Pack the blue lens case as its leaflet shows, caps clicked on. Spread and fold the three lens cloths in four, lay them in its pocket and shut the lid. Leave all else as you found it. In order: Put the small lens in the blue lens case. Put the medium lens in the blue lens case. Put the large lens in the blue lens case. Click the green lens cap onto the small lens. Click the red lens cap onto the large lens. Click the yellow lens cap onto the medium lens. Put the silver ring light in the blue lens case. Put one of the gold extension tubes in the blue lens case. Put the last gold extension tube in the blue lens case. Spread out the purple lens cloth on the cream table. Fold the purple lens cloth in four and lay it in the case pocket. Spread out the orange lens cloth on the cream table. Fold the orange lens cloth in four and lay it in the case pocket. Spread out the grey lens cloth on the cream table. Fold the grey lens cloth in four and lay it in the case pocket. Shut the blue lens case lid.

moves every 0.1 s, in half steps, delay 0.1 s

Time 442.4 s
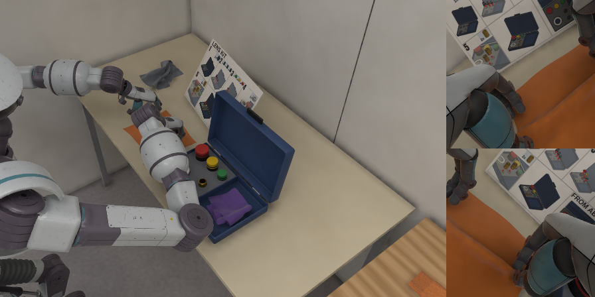C545 R454806557499600499569501572000t522551651i529569654m506566652e480771432 L426805596500600500414500450042t521473653i530411654m506411654e287752588

L500516500
L500510500
hold
hold
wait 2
L500504500
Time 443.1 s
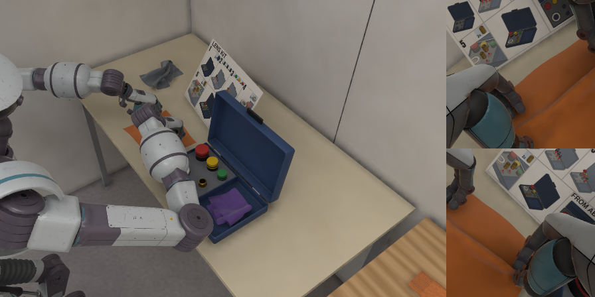C545 R454806557499600499569501572000t522551651i529569654m506566652e480771432 L426808595500600500414500450042t521473653i530411654m506411654e287753587

L500506500
L500508500
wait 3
Li500500501
hold
hold
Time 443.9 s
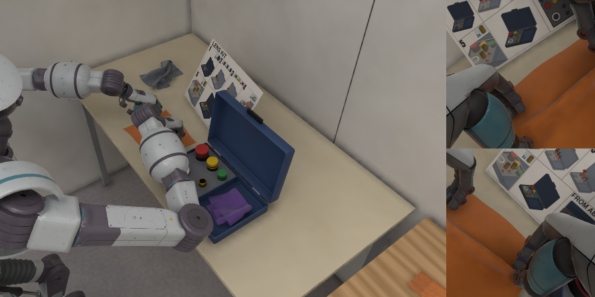C545 R454806557499600499569501572000t522551651i529569654m506566652e480771432 L426808595500600500414500450042t521474653i530411655m506411654e287753587

Lt500495500i500502500m500503500
Lt500494500i500506500m500504500
Lm500504500
Lt500494500i500506500m500504501
Lt500495500i500504500m500504501
